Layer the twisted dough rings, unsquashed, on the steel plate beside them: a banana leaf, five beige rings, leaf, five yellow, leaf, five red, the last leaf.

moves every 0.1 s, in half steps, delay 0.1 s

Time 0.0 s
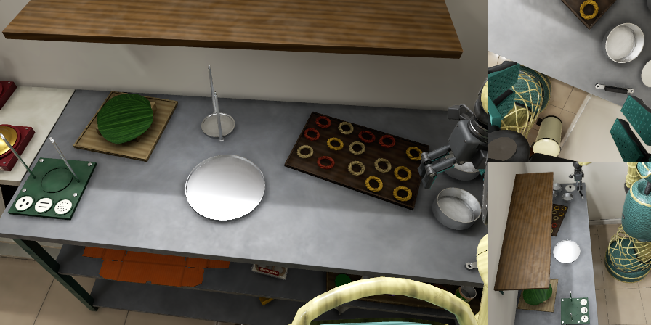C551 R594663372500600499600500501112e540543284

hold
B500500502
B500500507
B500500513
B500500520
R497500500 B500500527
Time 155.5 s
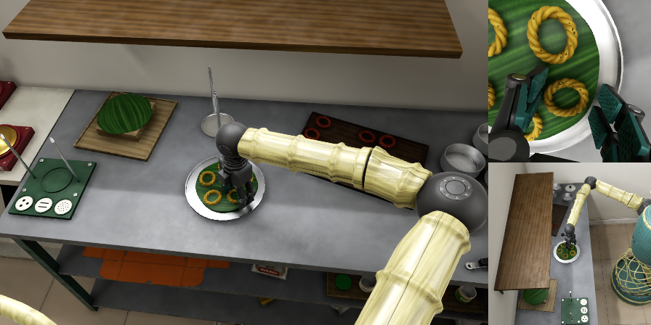C551 R478729409500600500566500425062e579646347

R500470500
R499452498e500478494
R497442500e499480496
R489444509501498502500e493482501
R477454522503496503500
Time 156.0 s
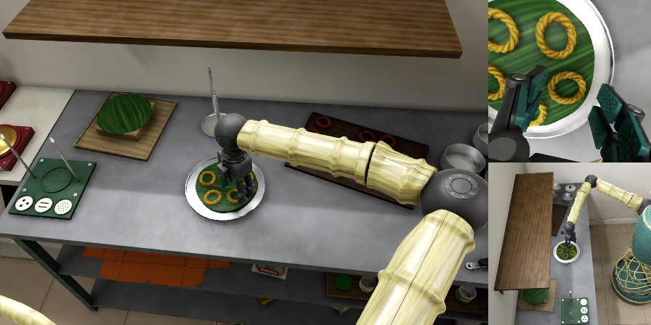C551 R478720409500600500566500425062e579642345

R463472537504494505500
R449486548506492508500e467506526
R438496560509490511500e459516532
R429500570512486514500e450518537
R421498577512486514500e446522538
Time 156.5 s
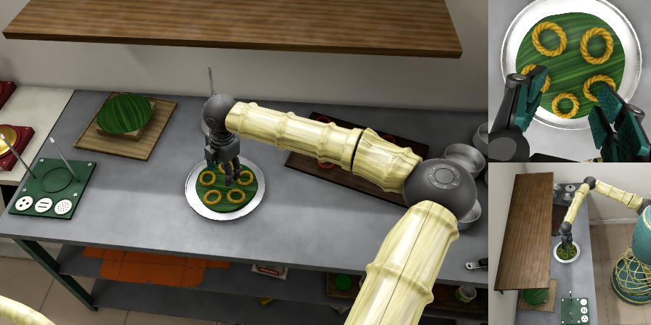C551 R467713419493600504570507429062e571641351

R419500578512486514500e443528538
R418500579513486515500e437524537
R419500578513486515471e437524534
R419498578513486515500e435528534
R418500579513486515500e435536531
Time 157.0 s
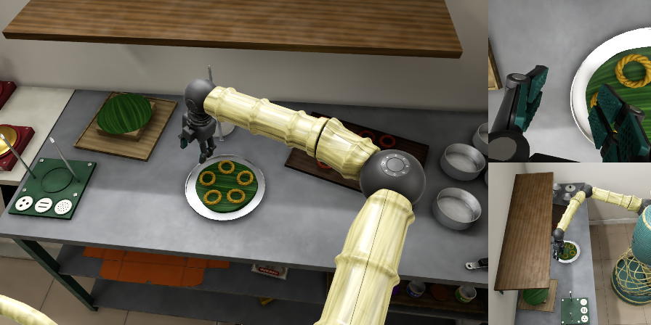C551 R446713440480597512577523440062e554647361

R418500579513486515500e431536530
R418500579513486515500e424532527
R419500578513486515500e421530524
R423500573513486515500e423538523
R432498565512488514500
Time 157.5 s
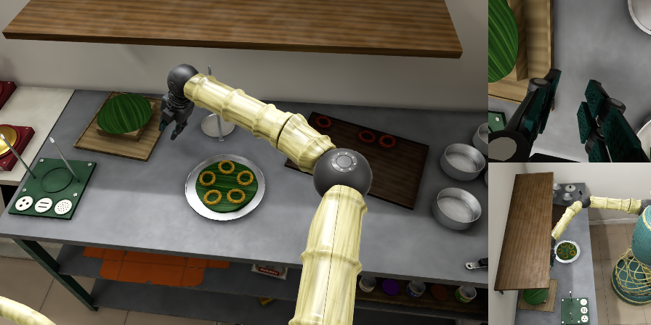C551 R425713462465592517580539454033e533656370

R444500555510492512500
R457502542509494508500
R470500530507496505500
R484500516504498505500
hold
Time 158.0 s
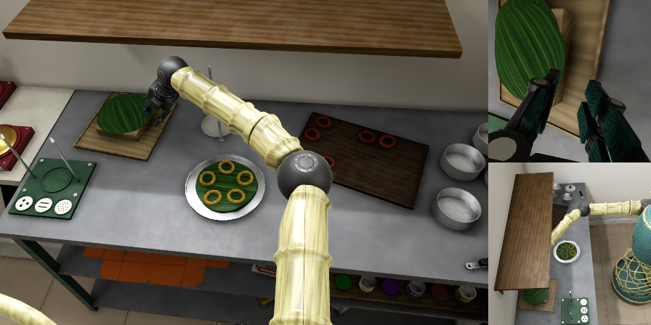C551 R411713475455587520579549464033e517662373

hold
R500498500
hold
hold
R498502501
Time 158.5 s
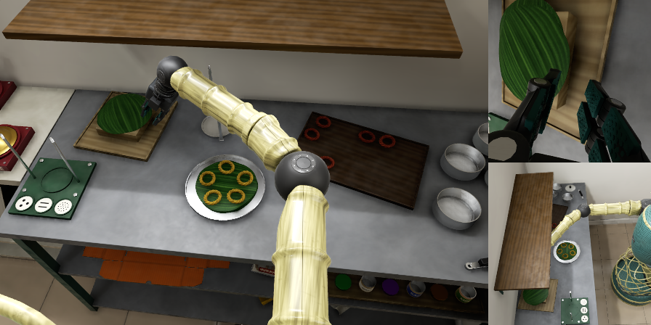C551 R410713476454586520579550464033e516662374

R497506503501500502500
R490514503504500505500e501524502
R487520506504500507500e503528500
R484528509503500510500e497532500
R481530511505500512500
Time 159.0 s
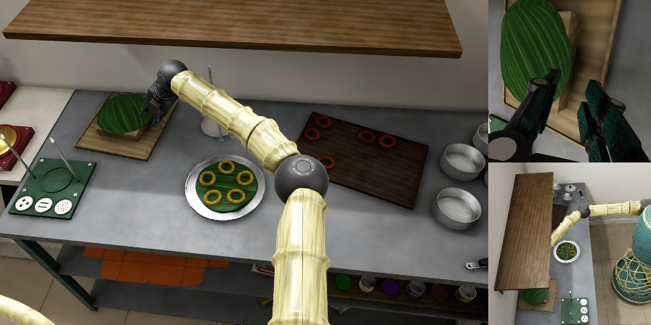C551 R408715477451585522577553465033e516666374

R479530510506500510500
R481532508506500510500
R481524508506500510500
R482520507504500507500
R481510508502500506500
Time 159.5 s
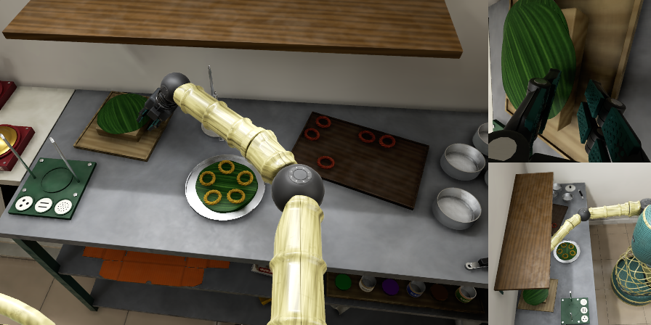C551 R403723479443578526571562468033e515674373

R479500510
R485488504
R494480502e494494502
R500480500e501496502
R500486500
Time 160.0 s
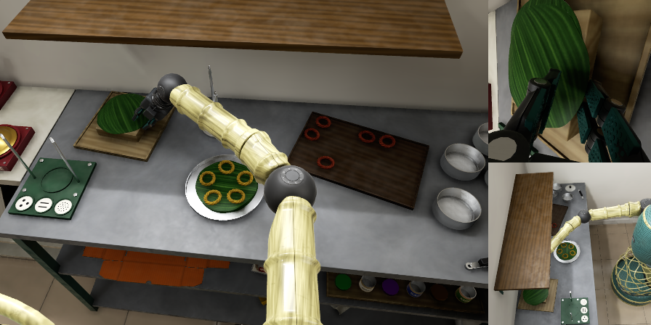C551 R399723481441577526570564469033e511675374

R500488500
R499496498
R500502500500500500467
R500502500
hold
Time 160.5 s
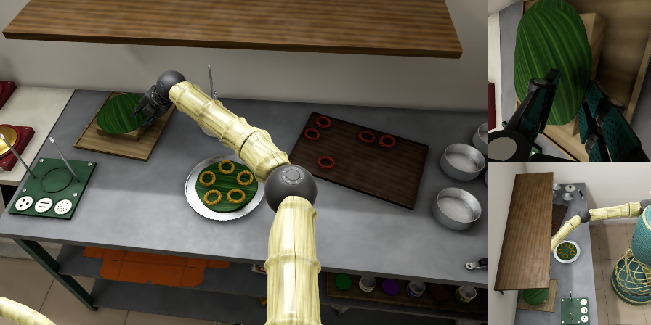C551 R399721481441577526570564469032e511674374

hold
hold
hold
R502492499501500502500
R505480496503502503500
R513454494505506509500
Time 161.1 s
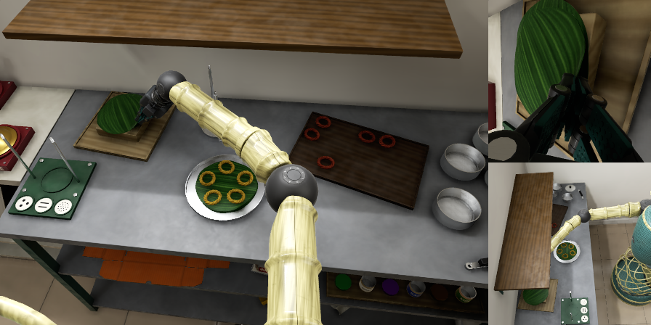C551 R399720481441576527569565469002e511674374

R519430489509510516500e566486492
R525412487512512521500e580484490
R527406485512512524500e579478486
R527406485512512524500e577474485
R528402484511512522500e571472482
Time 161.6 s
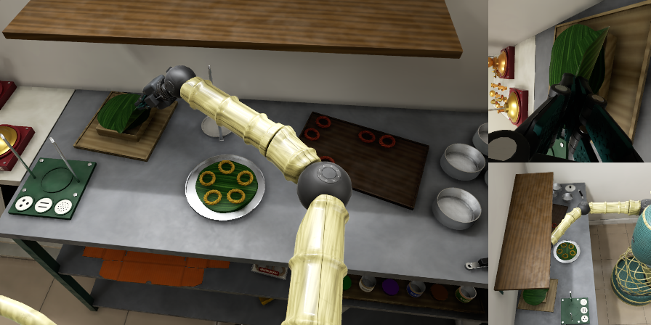C551 R405699478433563540554578469002e528669371

R529422476510510518500e567480480
R535434473507508515500e566474479
R545464460502506506500e567478475
R557480447499504498500e575478471
R567492433496502495500
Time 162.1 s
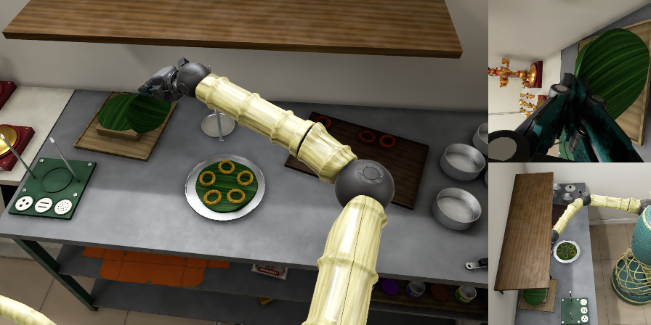C551 R416682470431552550542586470002e547661366

R574488427496502495500
R576498423495502494500e589482451
R579496423494502492500e582482449
R579496423492504494500e578482447
R576494423494504492500e580486443
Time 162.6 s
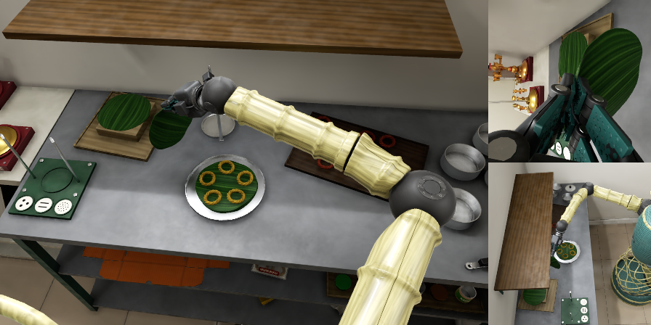C551 R436680450435556551545583466002e570654354

R571496430495502494500
R563506439495502494500
R546512456
R528514471497500497500
R512512487497500497500
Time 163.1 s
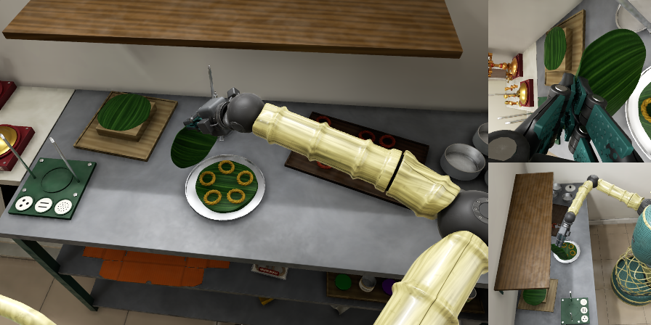C551 R452681434438560550547580462002e588651340

R505506496e503508497
hold
hold
hold
hold
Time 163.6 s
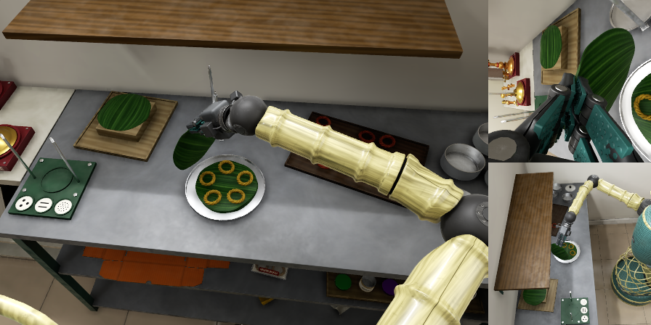C551 R454682433439562550548579461002e589652338

hold
hold
hold
hold
hold
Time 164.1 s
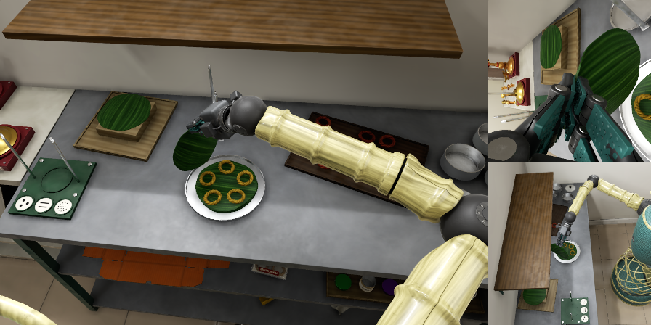C551 R454682433439562550548579461002e589652338

hold
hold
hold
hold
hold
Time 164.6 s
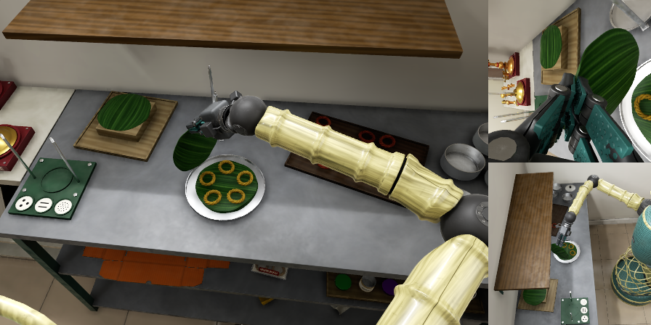C551 R454682433439562550548579461002e589652338

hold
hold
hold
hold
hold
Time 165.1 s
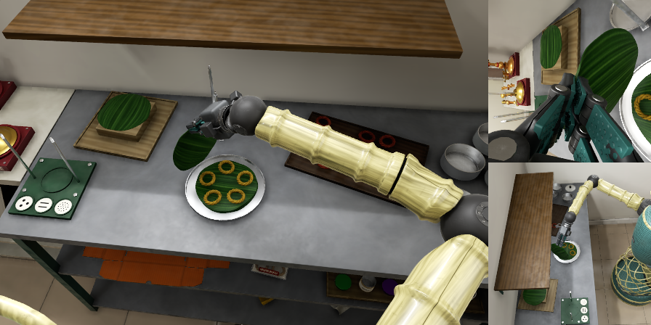C551 R454682433439562550548579461002e589652338

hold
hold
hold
R503502497
R508506494498500501500
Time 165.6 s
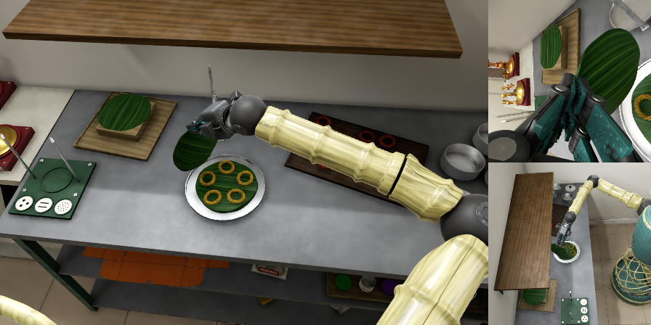C551 R454682433439562550548579461002e589652338

R517514483497500500500
R526526475
R538544468497500497500
R549558462496500495500e540526461
R553566458496500495500e544532456
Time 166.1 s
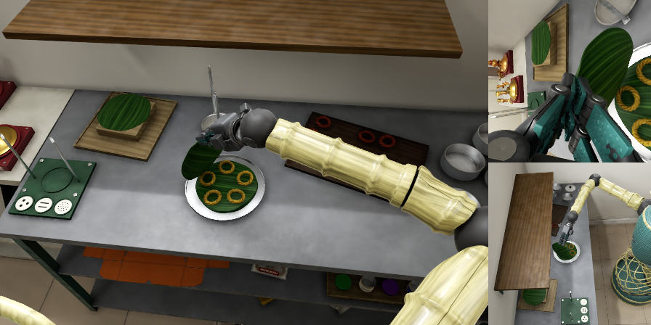C551 R461689426440563549549577460002e595654333

R555572454495500494500e545528451
R557574452495500494500e540522451
R555574454495500494500e537522451
R552572456495500494500e534526453
R549564462495500494500e532524457
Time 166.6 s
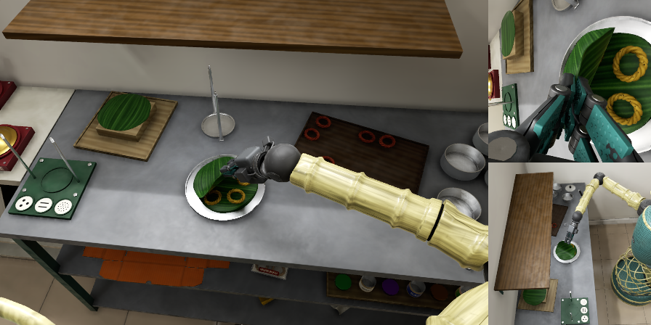C551 R476709414443568546553573457002e606662320

R540558467496500495500
R532554473496500495500
R523542481
R515528487497500497500
R508516491
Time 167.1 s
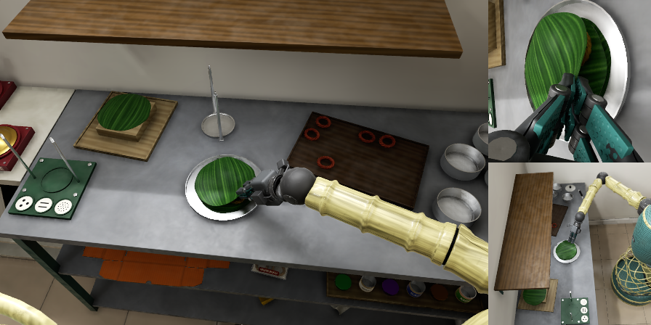C551 R485723406445571544555570455002e613667311

R502510496499500498512
R500504500
R498498501
hold
hold
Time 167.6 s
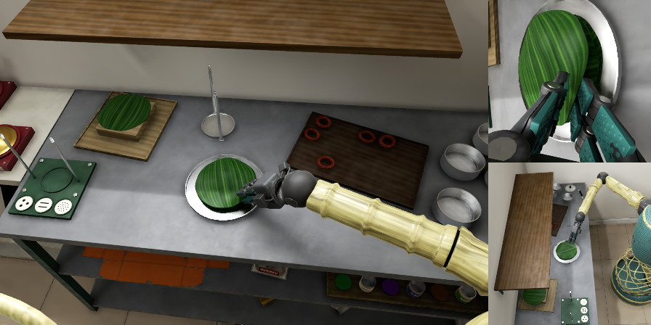C551 R486724406446572544556570454014e613667310

R498500501
hold
hold
hold
R502498496
R509496492
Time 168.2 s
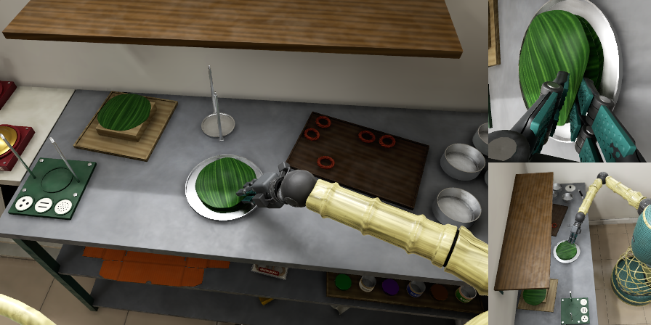C551 R486724406446572544556569454014e613667310

R520488486
R527478482499500498500
R533466493496500495500
R536462509494500492500
R546470527488500486500
